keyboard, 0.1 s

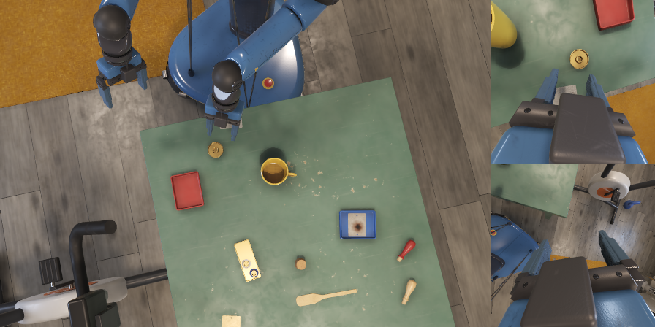R -320 1218 321, -8 88 -47, -74 -37 -56, 94. L -77 1329 238, -10 89 -45, -97 0 24, 57. Base. Camera 1386, -1 99 11, 100 1 0

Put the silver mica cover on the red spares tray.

L> d4 f6 w2 q3 x15
